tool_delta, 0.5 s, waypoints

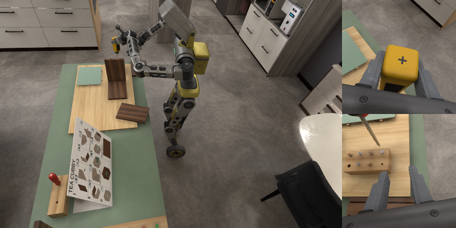R -253 1028 1481, -70 67 -26, -35 0 93, 31. L -336 883 1415, -67 56 49, 59 0 81, 42. Base. Camera 2019, 8 77 63, 99 -11 0

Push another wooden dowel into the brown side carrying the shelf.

R500500500 L493498503500500500490
